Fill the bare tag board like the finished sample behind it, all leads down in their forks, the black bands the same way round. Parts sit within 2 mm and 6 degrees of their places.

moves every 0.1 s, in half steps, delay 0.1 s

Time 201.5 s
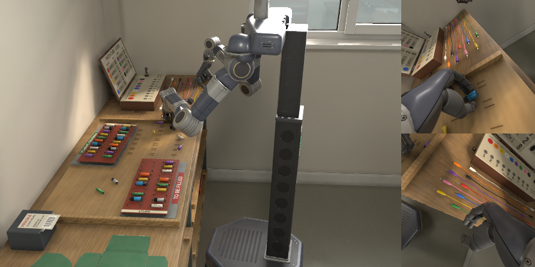C527 R518707815541591489412542523020t515530624i524564625m506564625r490540566l479539559e572697787 L473734744500600500503500400024t515473624i524434626m507433625r490459566l479461560e493683644

L502502498
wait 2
Lt500495500i500506500m500505500
hold
Li500507500m500505500
Lt500496500i499508499m500505500
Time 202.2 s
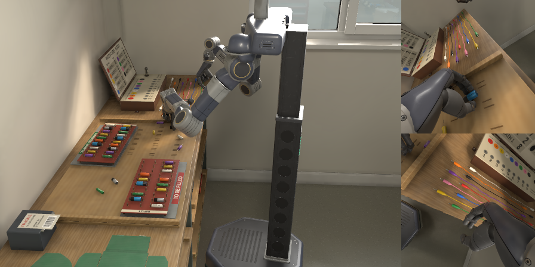C527 R518707814541591489412542523020t515530624i524564625m506564625r490540566l479539559e572697787 L473734745500600501503501400018t515470624i524436626m507437625r490459566l479461560e493683644

Lt500496500i499509499m500505500
Lt500501500i499509499m500501500
Lt501497499i499504499m500501499
Lt501493498i499504498m499502498r500500497l500500498
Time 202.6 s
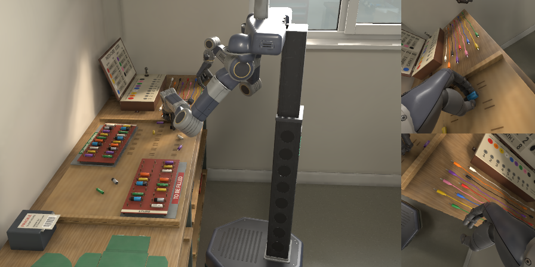C527 R518707815541591489412542523020t515530624i524564625m506564625r490540566l479539559e572697787 L473734745500600501503501400013t515469625i524440627m507440626r490459566l479461560e493683644

L501502496
L501496496t501492498i499505498m500504499l501500497
L501486496r500500497
L500474498l501499497
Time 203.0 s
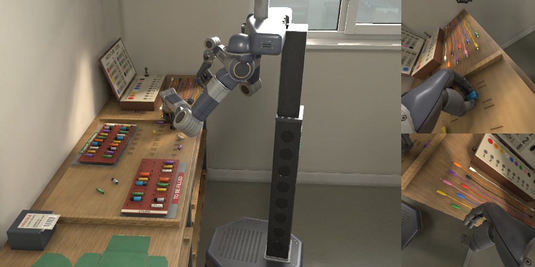C527 R518707815541591489412542523020t515530624i524564625m506564625r490540566l479539559e572697787 L473734745500600501503501400013t515468624i524441626m506440625r491459563l479461558e493683644

L501464494500502500500r499500497
L501456484e488484486
L501452467r499499498l500499498e491484471
L500450449500502500500
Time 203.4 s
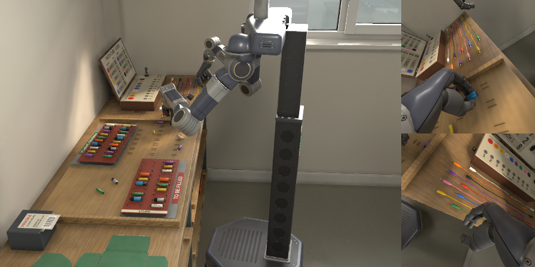C527 R518707815541591489412542523020t515530624i524564625m506564625r490540566l479539559e572697787 L473727743500600501502501400013t515468624i524441626m507441626r490459560l479460555e492681642

L499454427
L500462407500502500500
L500472397502504500500
L500482395e549498424
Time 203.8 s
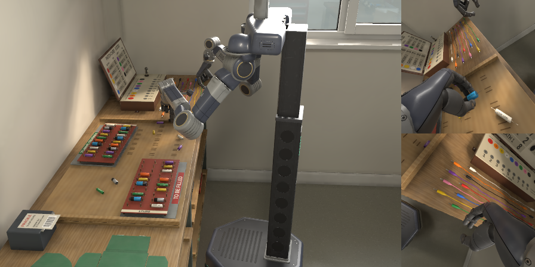C527 R518707815541591489412542523020t515530624i524564625m506564625r490540566l479539559e572697787 L472717728499600501501501400013t515468624i524441626m507441626r490459559l479459553e495680630

L500490395
L500496395500504498500
L500500395
L498502395500504500500
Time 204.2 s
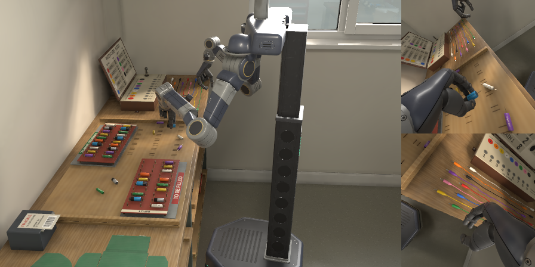C527 R518707814541591489412542523020t515530624i524564625m506564625r490540566l479539559e572697787 L472714705500600502499502400013t515468624i524441626m507441626r490459559l479459553e508680614

L498502395e557486451
L498500395
L498500395500504498500
L498502395
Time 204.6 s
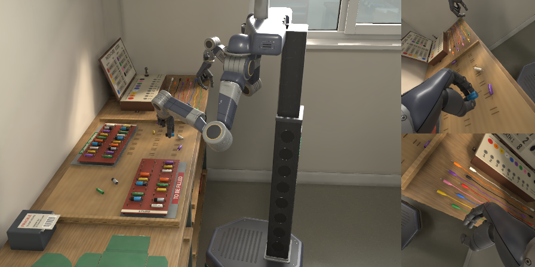C527 R518707814541591489412542523020t515530624i524564625m506564625r490540566l479539559e572697787 L471715683500600503498503400012t515468624i524441626m507441626r490459559l479459553e522678603

L498500395500502500500
L500500395500502500500e540478473
L500500395500504500500
L500500397
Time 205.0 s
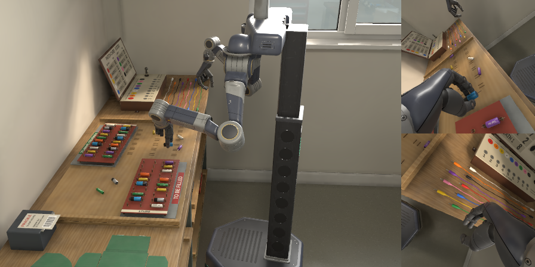C527 R518707814541591489412542523020t515530624i524564625m506564625r490540566l479539559e572697787 L471715660500600504495504400012t515468624i524441626m507441626r490459559l479459553e533675597

L498502397500502498500
L498506397500504498500e514478484
L500514407e510480484
L500520423498502500500e505486491
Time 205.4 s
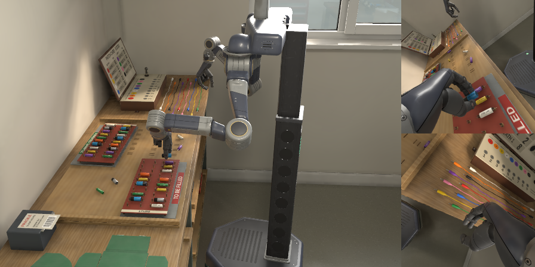C527 R518707814541591489412542523020t515530624i524564625m506564625r490540566l479539559e572697787 L470716637500600504493504400012t515468624i524441626m507441626r490459559l479459553e539671594

L499524443e499494496
L500526464500502500500
L501524482
L501516494
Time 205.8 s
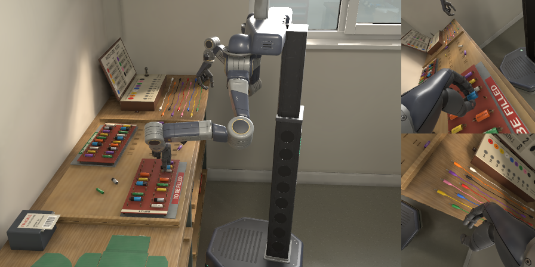C527 R518707814541591489412542523020t515530624i524564625m506564625r490540566l479539559e572697787 L470721623500600504492504400012t515468624i524441626m507441626r490459559l479459553e539669593

L502508500
hold
hold
hold
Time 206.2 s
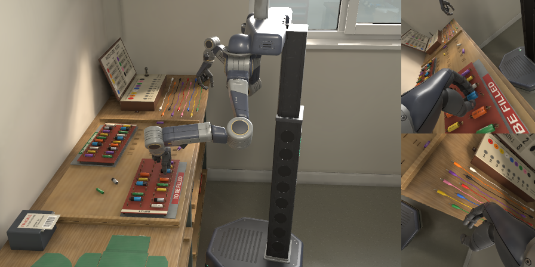C527 R518707814541591489412542523020t515530624i524564625m506564625r490540566l479539559e572697787 L470723623501600504491504400012t515468624i524441626m507441626r490459559l479459553e539670593

L503502504500502500500
L503506504500504500500
L503512504
L502516502
L502514500
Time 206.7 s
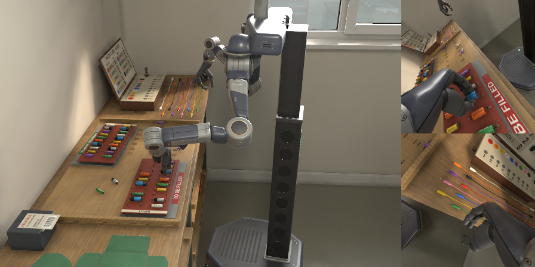C527 R518707814541591489412542523020t515530624i524564625m506564625r490540566l479539559e572697787 L470724623501600504490504401012t515468624i524441626m507441626r490459559l479459553e539670593

L500510500
L500506500
L502502502
L502500502
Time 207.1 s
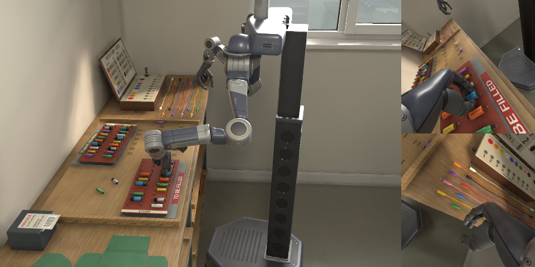C527 R518707814541591489412542523020t515530624i524564625m506564625r490540566l479539559e572697787 L470728623501600504489504401012t515468624i524441626m507441626r490459559l479459553e538671594

hold
hold
Lt500496499i500502499m500502499
Lt499500500i500501500m500501500
Lt500501500i500498500m500498500
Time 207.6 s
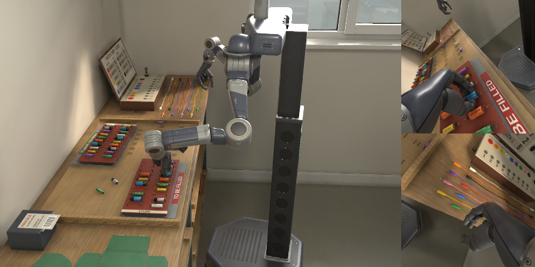C527 R518707814541591489412542523020t515530624i524564625m506564625r490540566l479539559e572697787 L470728623501600504489504401013t515468624i524441626m507441625r490459559l479459553e538672594

Lt500503500i500497500m500497500
Lt500504500i500496500m500495500
Li500496500
Lt500501500i500496500m500497500r500500502l500500502
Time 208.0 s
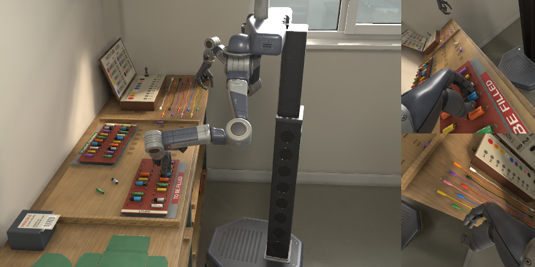C527 R518707814541591489412542523020t515530624i524564625m506564625r490540566l479539559e572697787 L470728623501600504489504401019t515472625i524438626m507438625r490459559l479459553e538672594

Lt500498500r500502503l500500503
L502498498r500502504
L502496498i499500500r500502503
L502492498m499500500r500500502l500500502
